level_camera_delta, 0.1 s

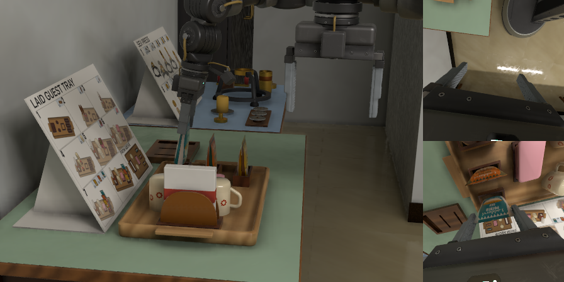R -55 405 1585, -16 99 -3, -14 -5 -99, 77. L 180 222 1000, 0 100 0, 97 0 -25, 110. Base. Camera 546, 0 27 96, 100 -2 0

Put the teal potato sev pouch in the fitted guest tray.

R500503500500501500494 L500500500 B500500500
